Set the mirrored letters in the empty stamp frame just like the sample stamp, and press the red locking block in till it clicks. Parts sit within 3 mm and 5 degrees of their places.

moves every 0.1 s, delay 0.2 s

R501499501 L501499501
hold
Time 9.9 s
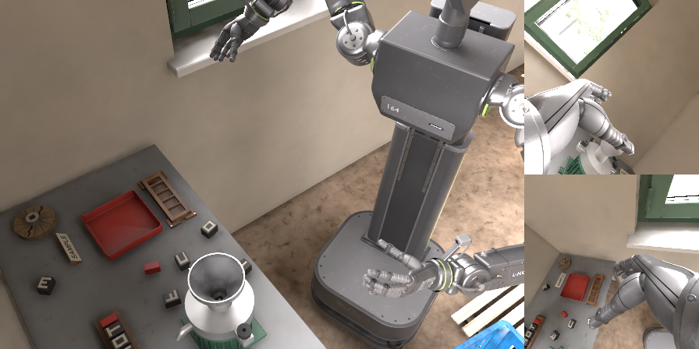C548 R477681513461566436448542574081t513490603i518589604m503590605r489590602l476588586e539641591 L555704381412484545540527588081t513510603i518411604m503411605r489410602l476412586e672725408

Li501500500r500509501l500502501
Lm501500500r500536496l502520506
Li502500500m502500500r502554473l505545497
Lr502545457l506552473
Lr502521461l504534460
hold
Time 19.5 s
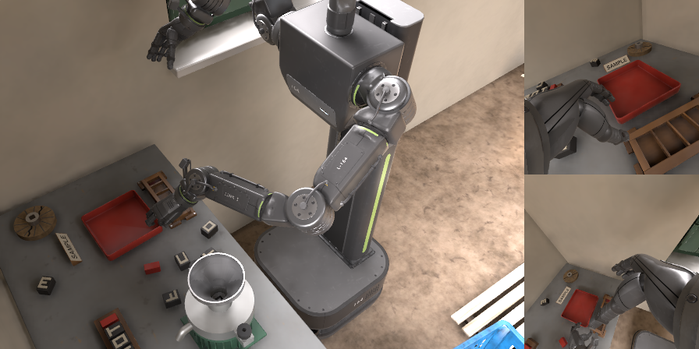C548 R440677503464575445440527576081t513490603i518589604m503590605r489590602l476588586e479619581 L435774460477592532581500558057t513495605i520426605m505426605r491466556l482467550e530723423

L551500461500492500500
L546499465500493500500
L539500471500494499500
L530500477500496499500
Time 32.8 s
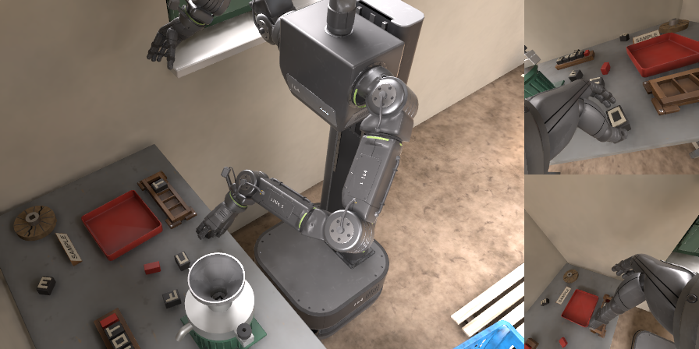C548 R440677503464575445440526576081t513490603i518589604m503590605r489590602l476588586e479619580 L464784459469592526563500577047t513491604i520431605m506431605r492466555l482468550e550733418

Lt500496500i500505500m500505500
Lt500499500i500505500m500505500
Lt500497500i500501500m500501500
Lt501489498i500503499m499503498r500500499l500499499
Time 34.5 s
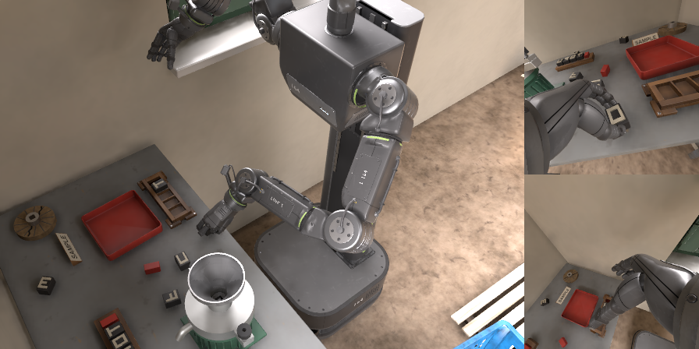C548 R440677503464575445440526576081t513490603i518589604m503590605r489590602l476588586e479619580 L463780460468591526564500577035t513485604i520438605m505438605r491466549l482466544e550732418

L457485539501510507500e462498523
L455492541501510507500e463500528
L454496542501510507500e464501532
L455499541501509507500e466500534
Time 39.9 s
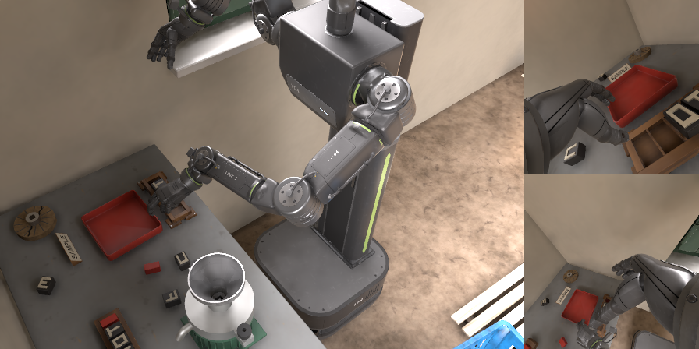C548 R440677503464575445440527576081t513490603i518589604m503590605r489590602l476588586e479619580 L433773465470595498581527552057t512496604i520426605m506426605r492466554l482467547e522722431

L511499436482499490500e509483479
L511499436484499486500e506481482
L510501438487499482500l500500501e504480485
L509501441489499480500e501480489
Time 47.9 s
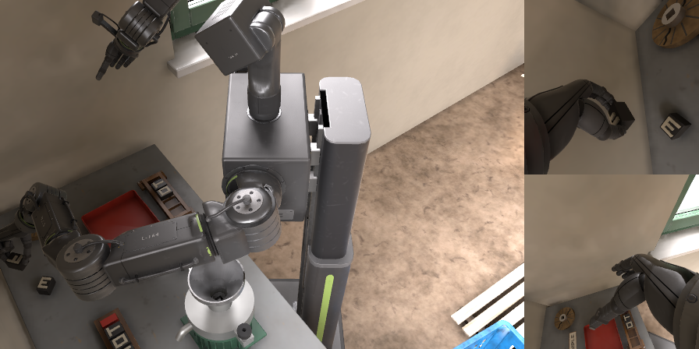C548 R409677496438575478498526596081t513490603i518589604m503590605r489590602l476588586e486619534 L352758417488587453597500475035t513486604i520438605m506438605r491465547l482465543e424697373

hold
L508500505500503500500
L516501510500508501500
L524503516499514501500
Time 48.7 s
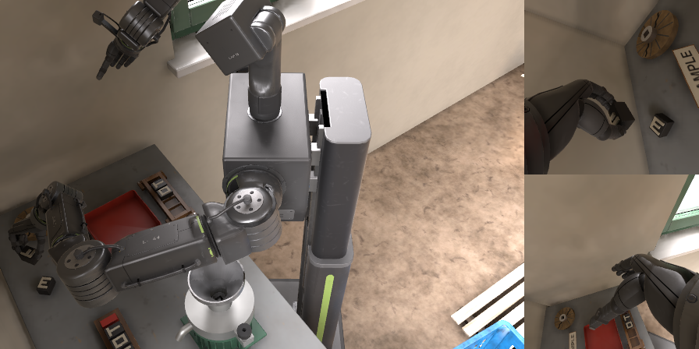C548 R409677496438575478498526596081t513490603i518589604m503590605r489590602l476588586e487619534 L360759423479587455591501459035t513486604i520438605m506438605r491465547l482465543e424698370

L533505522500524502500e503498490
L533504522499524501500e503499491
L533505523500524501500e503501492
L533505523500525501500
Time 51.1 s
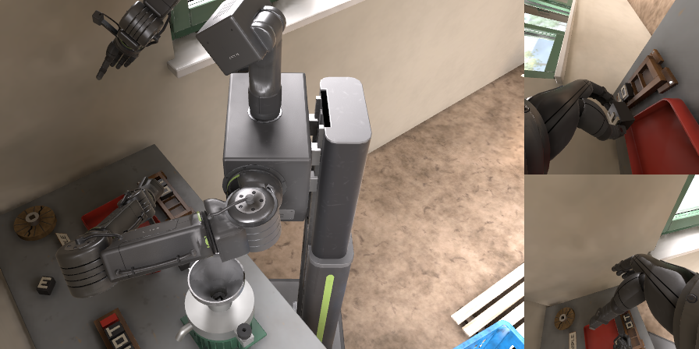C548 R409677496438575478498526596081t513490603i518589604m503590605r489590602l476588586e486619534 L422769472455580540444509418035t513486604i520438605m506438605r491465547l482465543e423696373

L528510521501523500500
L522513516501517500500
L514516510501511500500
L507515504
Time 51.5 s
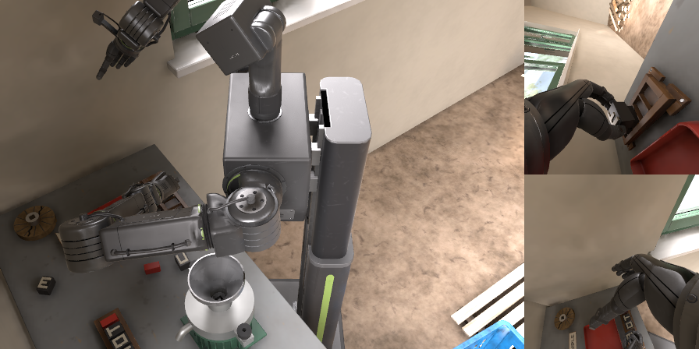C548 R409677496438575478498526596081t513490603i518589604m503590605r489590602l476588586e486619534 L432772480468579552423510437035t513486604i520438605m506438605r491465547l482465543e421694384

L503511500
L502506499
L501503499
hold
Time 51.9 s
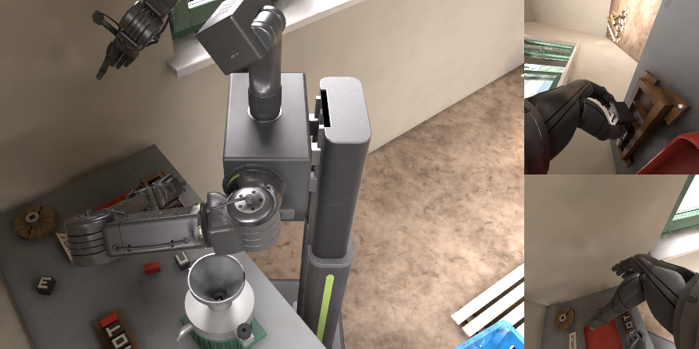C548 R409677496438575478498526596081t513490603i518589604m503590605r489590602l476588586e486619534 L435777482472579555419511442035t513486604i520438605m506438605r491465547l482465543e422697389

hold
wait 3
L501501499
L501503499
L501505499
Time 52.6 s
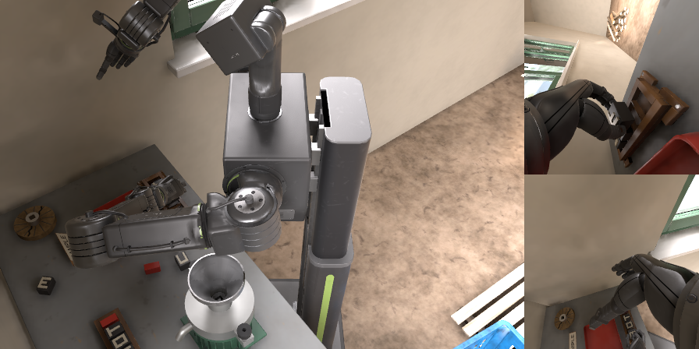C548 R409677496438575478498526596081t513490603i518589604m503590605r489590602l476588586e486619534 L435777482471579555419511442035t513486604i520438605m506438605r491465547l482465543e422698389

L501505499
L500505498
L498503497499499501500
L498502496498499503500
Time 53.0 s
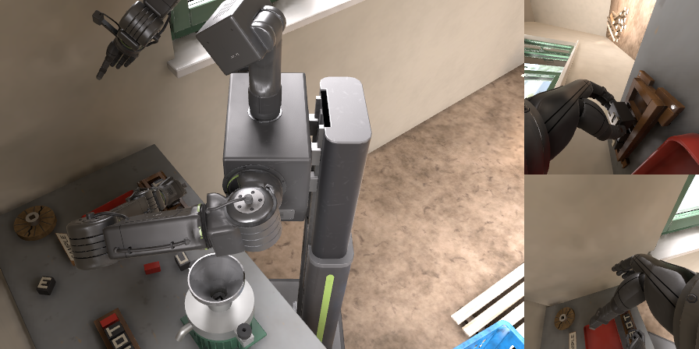C548 R409677496438575478498526596081t513490603i518589604m503590605r489590602l476588586e486619534 L435779482472579555419511442035t513486604i520438605m506438605r491465547l482465543e422699389

L500501498496499506500
L503501499494500508500
L504501500494500506500
L504501500493500502500
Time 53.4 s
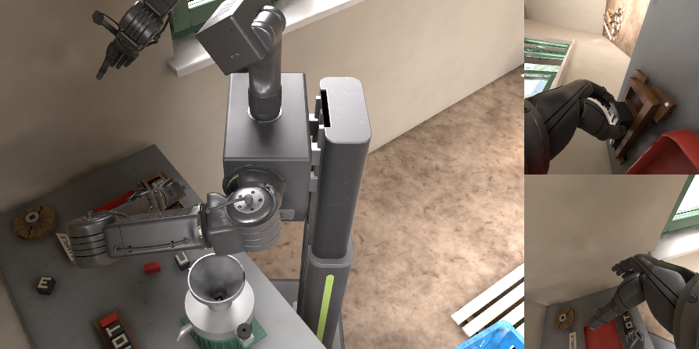C548 R409677496438575478498526596081t513490603i518589604m503590605r489590602l476588586e486619534 L434780481468579552419506441035t513486604i520438605m506438605r491465547l482465543e422699389

L502500501492500497500
L501500502491500495500
L500501502492500494500
L500502502494500495500
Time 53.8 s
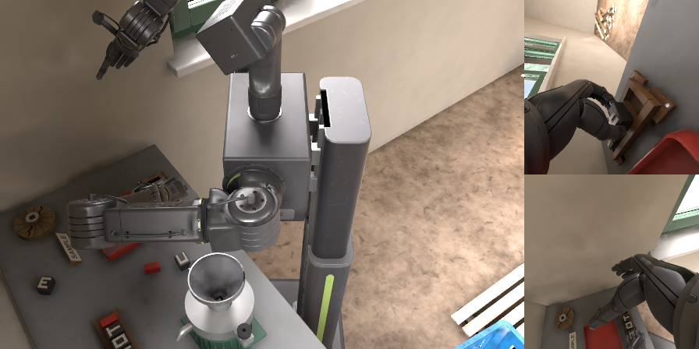C548 R409677496438575478498526596081t513490603i518589604m503590605r489590602l476588586e486619534 L435781482467583545419500441035t513486604i520438605m506438605r491465547l482465543e421694395

L500503501
L500503500498500499500m499509498r500499500
L500503500
L501503500
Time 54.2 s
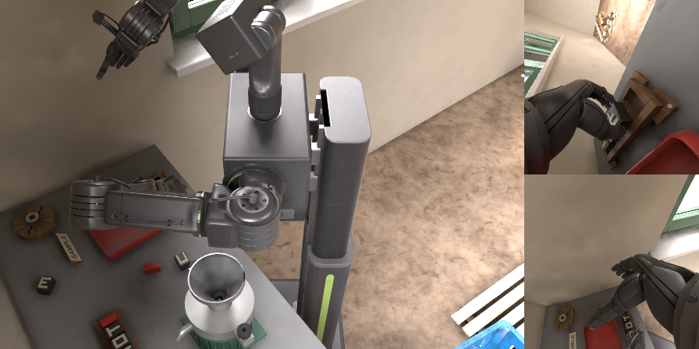C548 R409677496438575478498526596081t513490603i518589604m503590605r489590602l476588586e486619534 L435782482471587540419500441035t513486604i520439605m506439605r491465547l482465543e422689402

hold
L501501499
hold
hold
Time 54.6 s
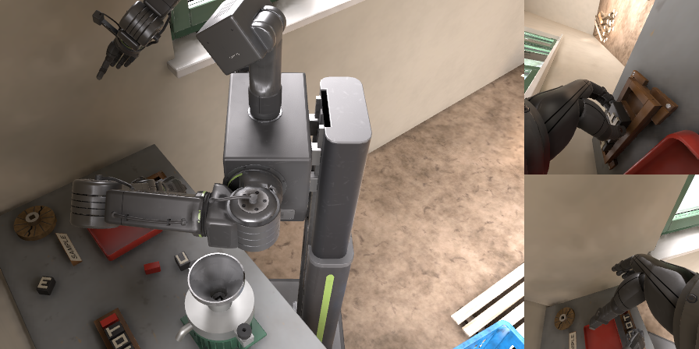C548 R409677496438575478498526596081t513490603i518589604m503590605r489590602l476588586e486619534 L435782483471587539419500441035t512486604i519439605m505439606r491464547l482465543e422689403

Lt500489498i500505499m500505498
L501500499t500499500i500501500m500501500
L501499499t500501500i500499500m500499500
L501498499t500501500i500498500m500498500
L501495499t500501500i500497500m500497500
L501490499500501500500t500499500i500499500m500499500
L502483494500504500500t500505500i500494500m500493500r500501501l500500501e498484496
L503477488500509500500t500508500i500490500m500489500r500502503l501502502e498479491
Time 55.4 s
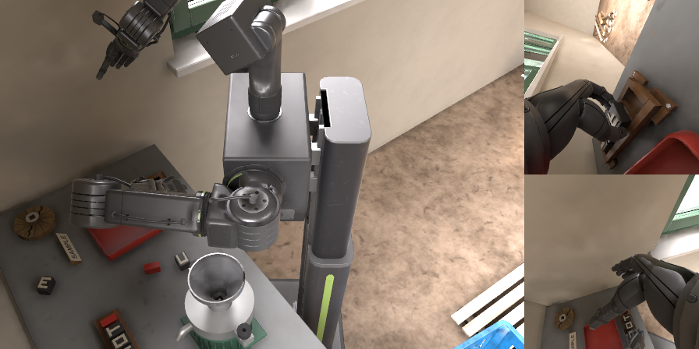C548 R409677496438575478498526596081t513490603i518589604m503590605r489590602l476588586e486619534 L435782483471587539419500441040t512489604i519437605m505437606r491464547l482465543e422688403

Re498500500 L505480482499515500500t500507500m500491500r500501505l500501504e499481489
L505486478499520499500t500503500r500501504l500501503e499486490
L505492476499523499500e499493489
L505494475499524499500r500500502l500500501e499499487
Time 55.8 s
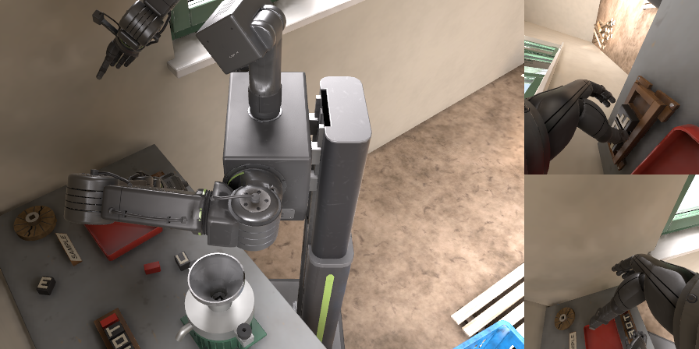C548 R409677496438575478498527596081t513490603i518589604m503590605r489590602l476588586e486618534 L436776480474587541414500448055t512495605i519428605m505427606r492466550l482467545e421682401

Re499499499 L505496475498525500500r500500502l500500501e498504484
L506497475498525500500e498509484
Re498496499 L505498474498525500500r500500502l501500501e499511484
L505499474498524500500r500500502l501500501e499513485
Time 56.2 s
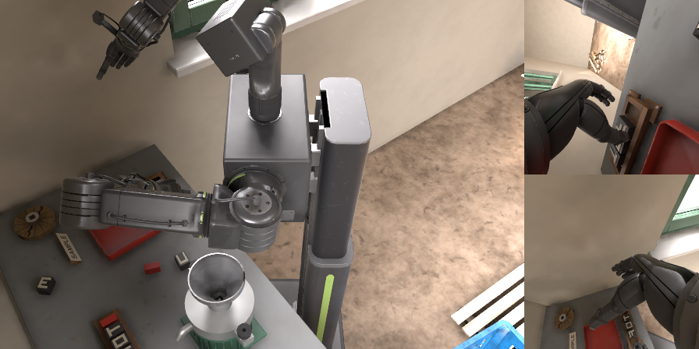C548 R409677496438575478498527596081t513490603i518589604m503590605r489590602l476588586e487620534 L438773472487588546404500473057t512495604i519427605m505426606r492466553l482467547e421681396

Re501505500 L505500475498524500500l500500501e500515486
L505499476499524500500l500500501e500517487
Re498498500 L506499476499524500500l500500501e501517487
L506500475498524500500e501518489
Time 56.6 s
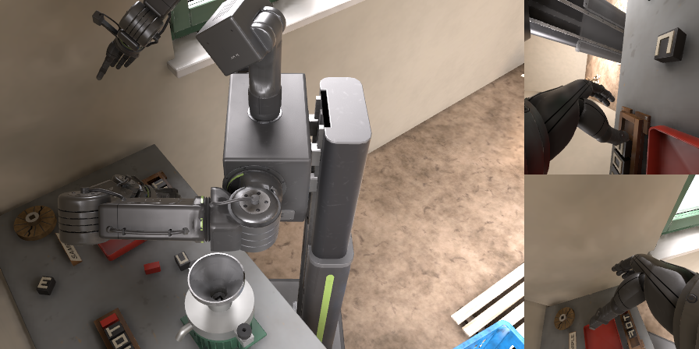C548 R409677496438575478498526596081t513490603i518589604m503590605r489590602l476588586e487619534 L440773463500589546400499502056t512495604i519426605m505426606r492466555l482467548e420685391

L506500475498524500500l500500501e502518489
L506502476498524500500e502516493
L506501476499524501500e501508498
L506501477499524501500e500500502
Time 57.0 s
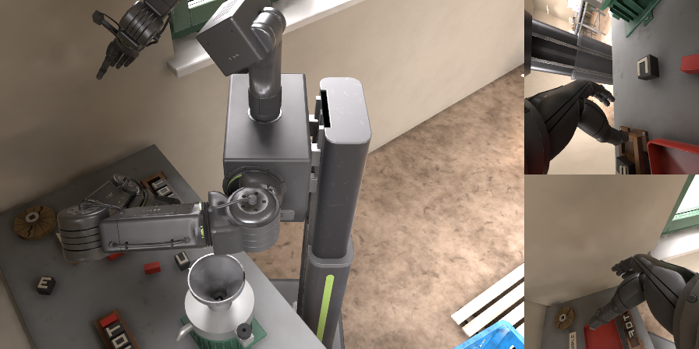C548 R409677496438575478498526596081t513490603i518589604m503590605r489590602l476588586e487619534 L442773455513590542405500531056t512495604i519426605m505426606r492466556l482467549e421691386

L506501477498524501500l501500500e499495507
L506501477498524501500
L506501476498524501500
L506501477499524501500e499490509
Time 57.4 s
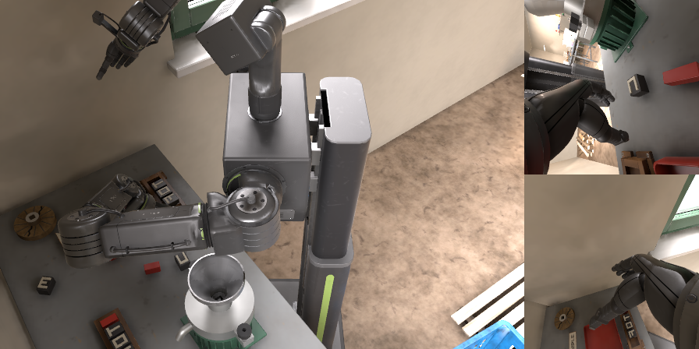C548 R409677496438575478498526596081t513490603i518589604m503590605r489590602l476588586e486619534 L444773447524590536417499556056t512495604i519426605m505426606r492466556l482467550e421692386

L506501479499522500500e499490510
L505501482499518500500
L505501485499514500500
L505501487499510501500
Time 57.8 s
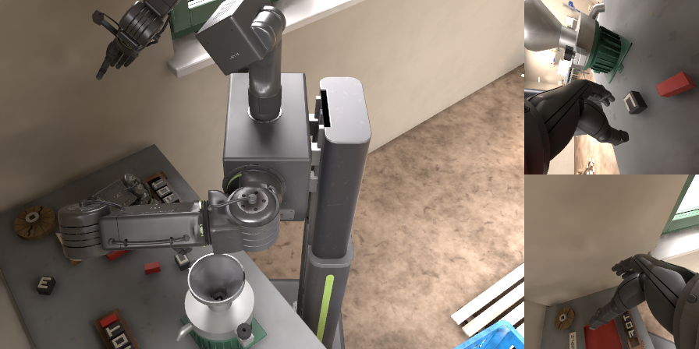C548 R409677496438575478498526596081t513490603i518589604m503590605r489590602l476588586e486619534 L446774439532591527436499577056t512495604i519426605m505426606r492466556l482467550e421689389

L503501490500507501500
L503500492
L502500495
hold
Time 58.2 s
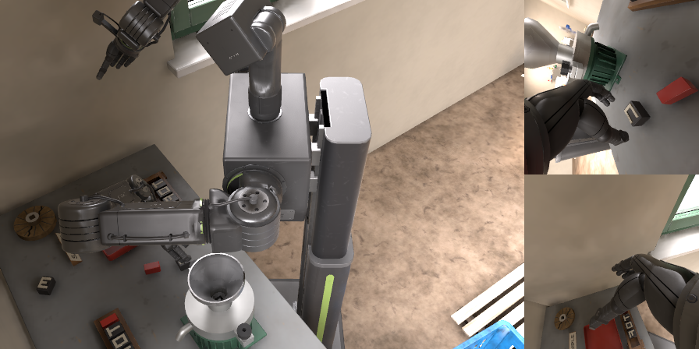C548 R409677496438575478498526596081t513490603i518589604m503590605r489590602l476588586e486619534 L447775434534591521447500585056t512495604i519426605m505426606r492466556l482467550e421687389

hold
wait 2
L501504499
L501510499
L501518499
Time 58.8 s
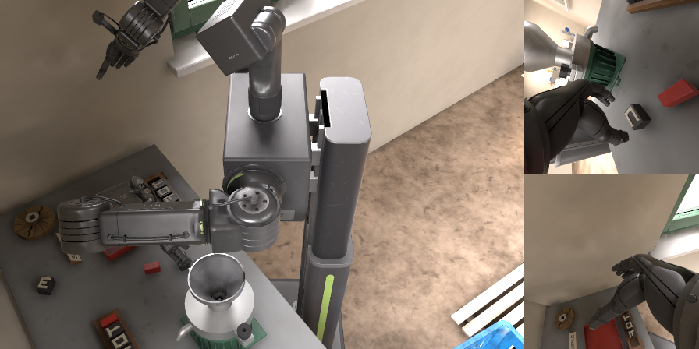C548 R409677496438575478498526596081t513490603i518589604m503590605r489590602l476588586e486619534 L447775433535591521449500586056t512495604i519426605m505426606r492466556l482467550e421687389

L501522499t500497500i500503500m500503500
L501521499t500495500i500506500m500505500
L500517499
L500512499t500495500i500505500m500505499
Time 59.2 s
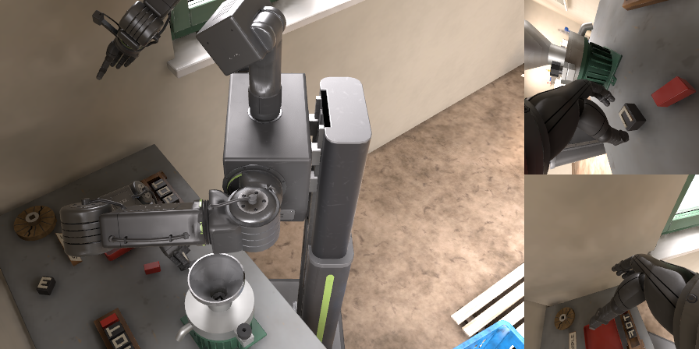C548 R409677496438575478498526596081t513490603i518589604m503590605r489590602l476588586e486619534 L447780433535591521449500586056t512495605i519427605m505427606r492466556l482467550e421691390

L501507499499500500500t500496500i500505500m500506499
L501504499t500496500i500505500m500505500
Lt500496500i500505500m500505500
Lt500496500i500504500m500504500
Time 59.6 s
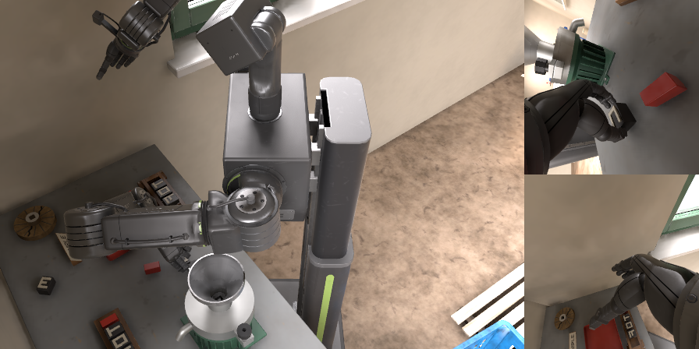C548 R409677496438575478498526596081t513490603i518589604m503590605r489590602l476588586e486619534 L447785433535591521449500586043t512489605i519434605m505433605r492466556l482467550e421694391

Lt500501500i500499500m500505500
Lt501496500i500501500m500501500
L501499500t501488498i500505499m500504499r500500498l500500499
Lt502480496i500508498m500506497l500500498
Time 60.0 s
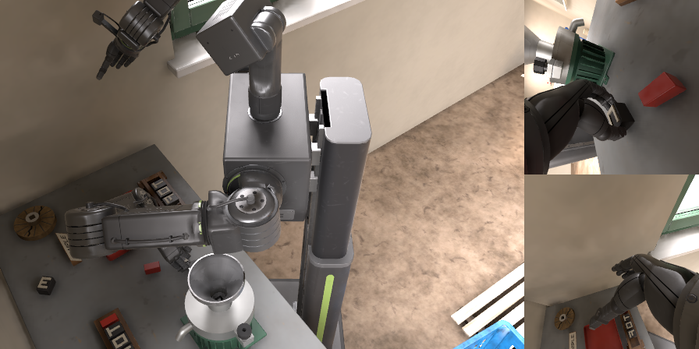C548 R409677496438575478498526596081t513490603i518589604m503590605r489590602l476588586e486619534 L447785433535591520449501586038t512488605i519437605m505438605r492466556l482467550e421695391

Li499508498m500508497r500500497
Lt501481496i499510498m500510497l501500498
Lr500500498l501500498
Lr500500498
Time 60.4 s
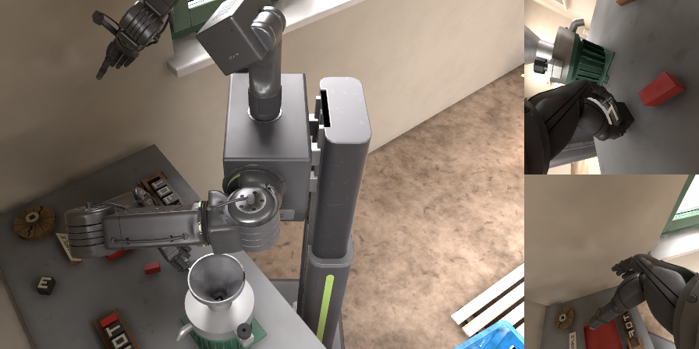C548 R409677496438575478498526596081t513490603i518589604m503590605r489590602l476588586e486619534 L447785433535591520449501586035t513485604i520438605m505438605r492466553l482467548e421695391

Lr500500498l500500498
L501497499
L501493499r500500498l500500498
L501487500500496500500
L500481503500490499500
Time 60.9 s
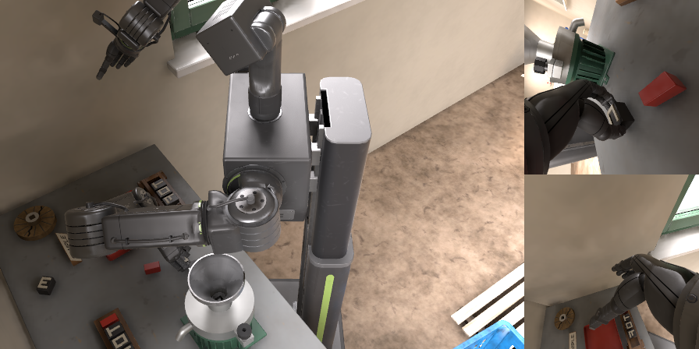C548 R409677496438575478498526596081t513490603i518589604m503590605r489590602l476588586e486619534 L447785433535591520449501586035t513485604i520438605m506438605r492467551l482467545e421695391

L500478506500484498500r500499498l500499499
L499479509500480497500
L499483512500478497500
L498486516501477497500
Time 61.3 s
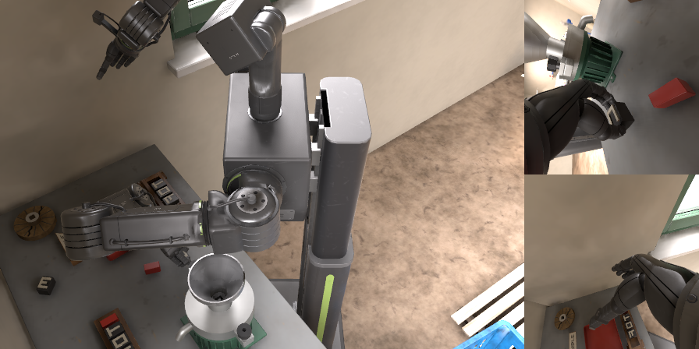C548 R409677496438575478498526596081t513490603i518589604m503590605r489590602l476588586e486619534 L447779434534591523441501581035t513485604i520438605m506438605r492466549l482467544e421692388

L498489517501477497500
L498491519501477498500
L498493519501477498500r499499499l500499499
L498494520502477498500e503511487
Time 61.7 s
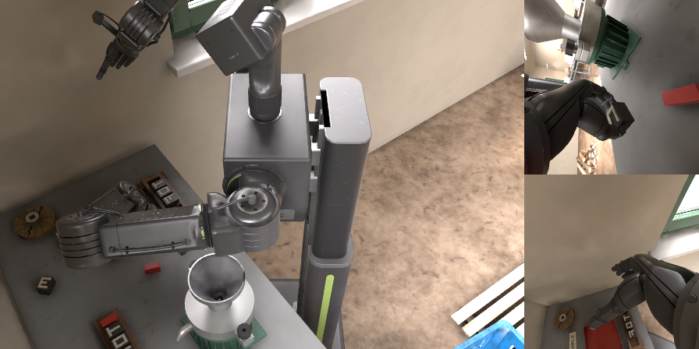C548 R409677496438575478498526596081t513490603i518589604m503590605r489590602l476588586e486619534 L446774439529590532422503562035t513485604i520438605m506438605r492466548l482466543e421691383

L498495521502477498500e503512488
L498496521502477498500e503512489
L498497521502477498500
L498498520502477498500
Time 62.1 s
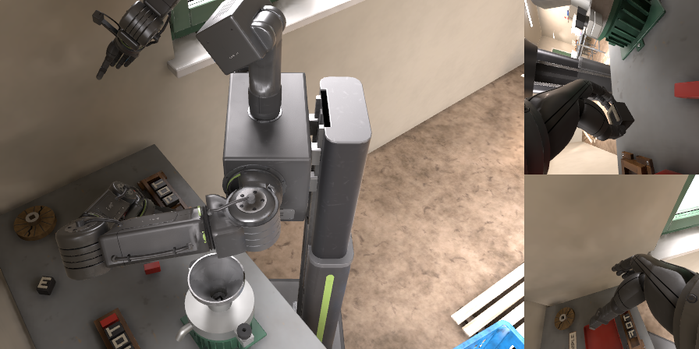C548 R409677496438575478498526596081t513490603i518589604m503590605r489590602l476588586e486619534 L445772447522589540408505539035t513485604i520438605m506438605r491465547l482465543e422693379

L498499520502477498500
L498499521503477498500
L498499521503477499500
L498499521503477499500
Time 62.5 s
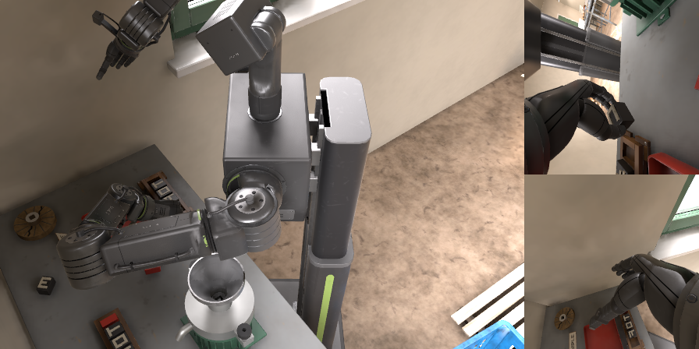C548 R409677496438575478498526596081t513490603i518589604m503590605r489590602l476588586e486619534 L444772454512588546401507513035t513485604i520438605m506438605r491465547l482465543e422696377

L499499521503477499500
L499499521503478499500
L499500521503478499500
L499500521503478499500
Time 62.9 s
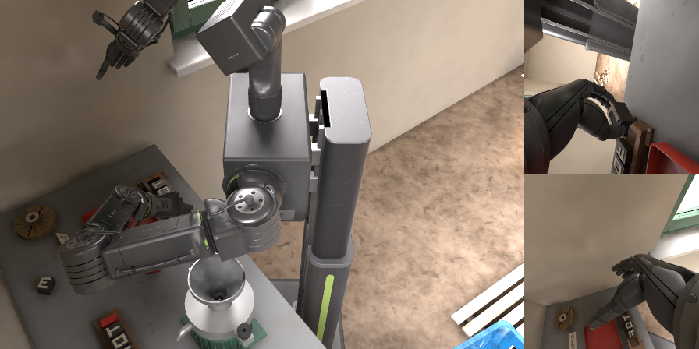C548 R409677496438575478498526596081t513490603i518589604m503590605r489590602l476588586e486619534 L442771462500586550401508486035t513485604i520438605m506438605r491465547l482465543e423697376

L499502522503477500500
L499503522503477500500
L499507519502480500500
L499511514502487500500
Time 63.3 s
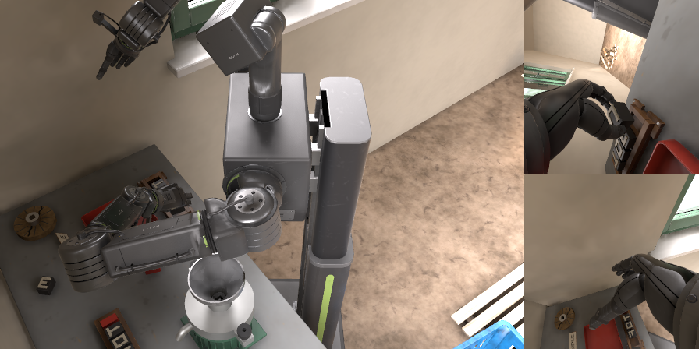C548 R409677496438575478498526596081t513490603i518589604m503590605r489590602l476588586e486619534 L441772469487585551409510461035t513485604i520438605m506438605r491465547l482465543e423697377

L500513508501493500500
L500512503
L501509500
hold
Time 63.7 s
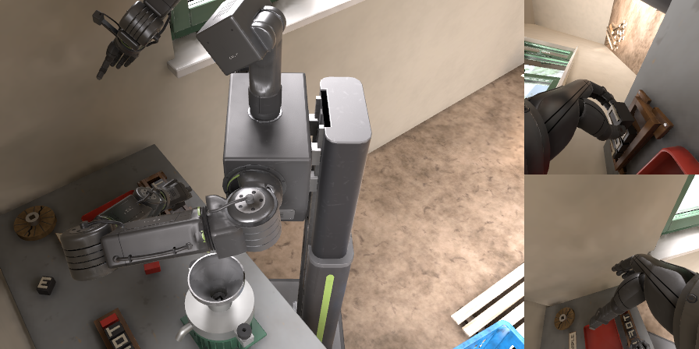C548 R409677496438575478498526596081t513490603i518589604m503590605r489590602l476588586e486619534 L440775475478584550417512445035t513485604i520438605m506438605r491465547l482465543e422697382

hold
hold
L501500499
hold
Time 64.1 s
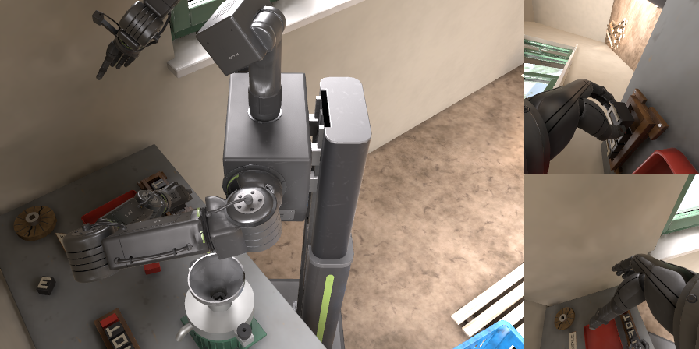C548 R409677496438575478498526596081t513490603i518589604m503590605r489590602l476588586e486619534 L440777475478584550418512444035t513485604i520438605m506438605r491465547l482465543e422699382

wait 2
L501500500
L500502499
L500504499500499500500
L500506498
L499505498
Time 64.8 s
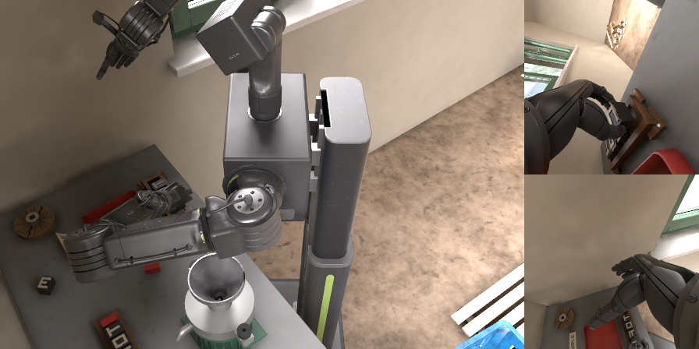C548 R409677496438575478498526596081t513490603i518589604m503590605r489590602l476588586e486619534 L440778475478584550418511444035t513485604i520438605m506438605r491465547l482465543e422700382

L498503497500500501500
L498502497498500503500
L501501499496500506500
L503501500494499507500
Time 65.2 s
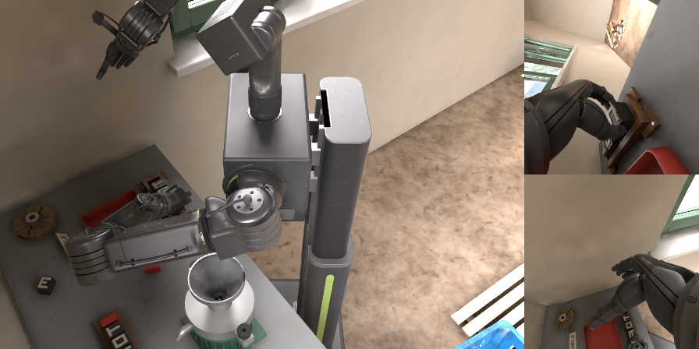C548 R409677496438575478498526596081t513490603i518589604m503590605r489590602l476588586e486619534 L439780475477584549418511443035t513485604i520438605m506438605r491465547l482465543e423701382

L504501500494499506500
L503501499493499502500
L502500500492500498500
L500500502491500495500
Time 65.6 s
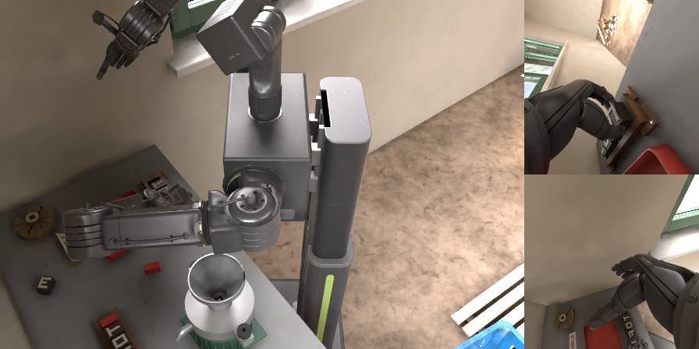C548 R409677496438575478498526596081t513490603i518589604m503590605r489590602l476588586e486619534 L440780475471585544418502442035t513485604i520438605m506438605r491465547l482465543e421693389

L500501502492500494500
L500502502494500495500
L500503501
L500503500
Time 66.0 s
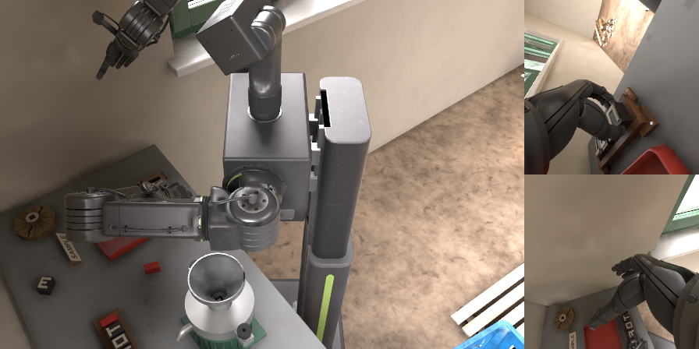C548 R409677496438575478498526596081t513490603i518589604m503590605r489590602l476588586e486619534 L440781475476590535419501442035t512485604i520438605m506438605r491465547l482465543e421689395

L501503500
L501503500
hold
hold
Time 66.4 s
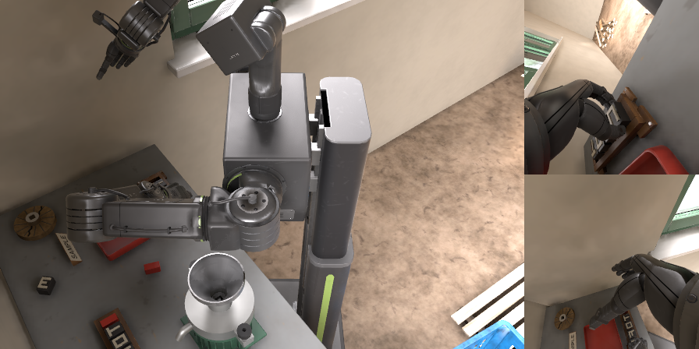C548 R409677496438575478498526596081t513490603i518589604m503590605r489590602l476588586e486619534 L440782475477591534418501442035t512485604i520438605m506438605r491465547l482465543e421690396

L500500499t502485497i500507499m499507498r500499500
Lt501494500i500503500m500503500
L500499499t500501500i500499500m500499500r500501500
L501498499i500499500r500501500
L501495499t500501500i500498500m500498500
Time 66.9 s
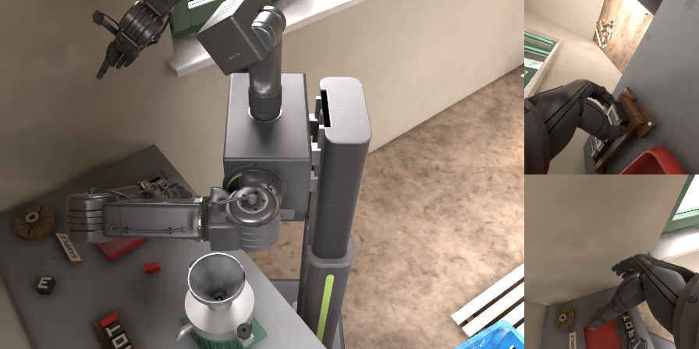C548 R409677496438575478498526596081t513490603i518589604m503590605r489590602l476588586e486619534 L439783475477591534418501442036t513486604i520438605m505438605r491464547l482465543e421691396

L501491498t500499500i500500499m500500499
L500482492500502500500t500502500i500498500m500497500
L497475483499504500500t500507500i500492500m500491500r500500502l500501503
L493476466499507499500t500508500i500490501m500490501r500501505
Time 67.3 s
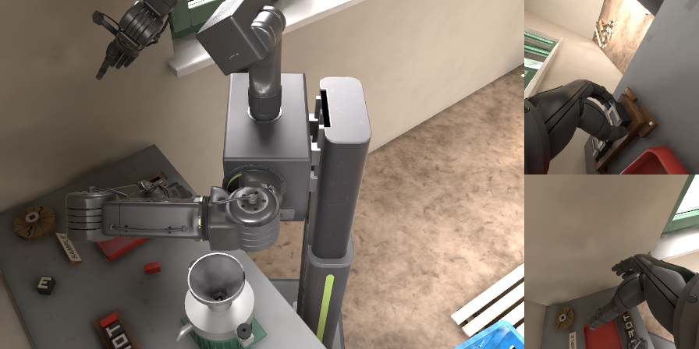C548 R409677496438575478498526596081t513490603i518589604m503590605r489590602l476588586e486619534 L439781475477591534418501442039t513488605i520436605m505436605r491465547l482465543e421689396

L489483451498510499500m500493500r500500504l501502505
L487490441498512499500r500500503l500500503
L486495438498513499500r500500502l500500502
L486500437497514499500l500500501
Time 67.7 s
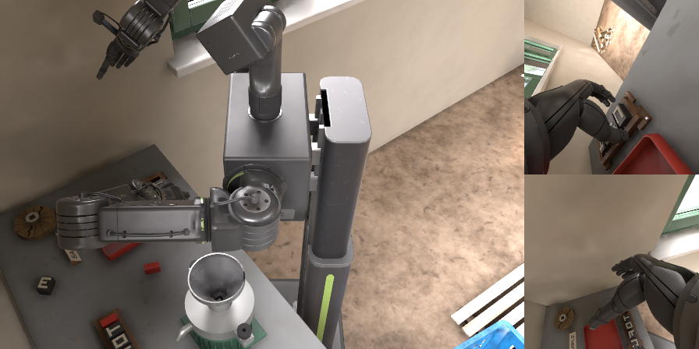C548 R409677496438575478498527596081t513490603i518589604m503590605r489590602l476588586e486619534 L437774466480592534415501448055t513495605i520427605m506427605r491466551l482466546e421684386

L487503438497514499500r500500502l500500501
L488504444497512499500l500500501
L490504453498510500500r500500502l500500501
L492504463498508500500
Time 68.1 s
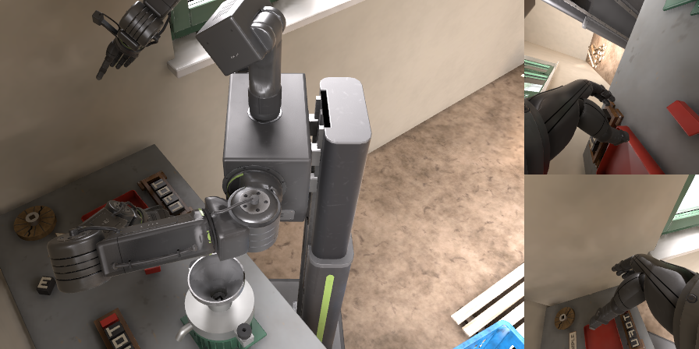C548 R409677496438575478498526596081t513490603i518589604m503590605r489590602l476588586e486619534 L433773445486593535408500462057t513496605i520426606m506426605r491466553l482466548e424685367

L494503472498506500500
L496502482r500500501e505505490
L498501489e505506490
Ll501500501e503504494
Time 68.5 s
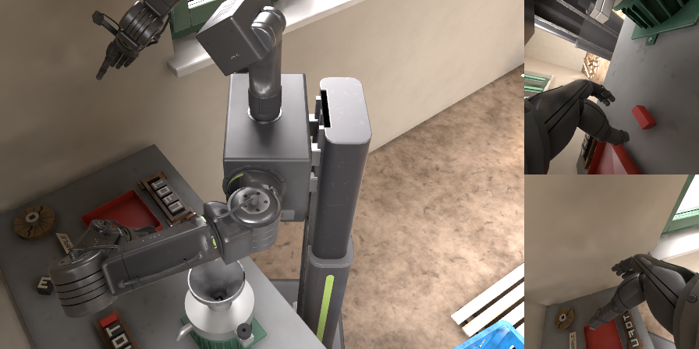C548 R409677496438575478498526596081t513490603i518589604m503590605r489590602l476588586e486619534 L429774431490593534404500472057t513496605i520426606m506426605r491466555l481466549e427686358

hold
hold
Ll500501500
hold
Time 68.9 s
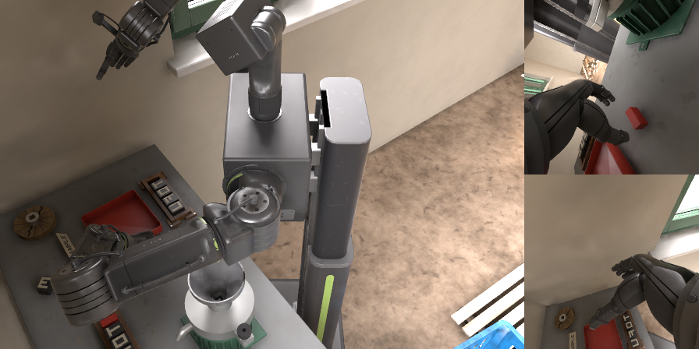C548 R409677496438575478498526596081t513490603i518589604m503590605r489590602l476588586e486619534 L429775428490594534404500473057t513496605i520426606m506426605r491466556l482466550e429687356

hold
L501504499
L501510499
L501518499
L501522500t500497500i500502500m500503500
L500522500t500495500i500504500m500505500
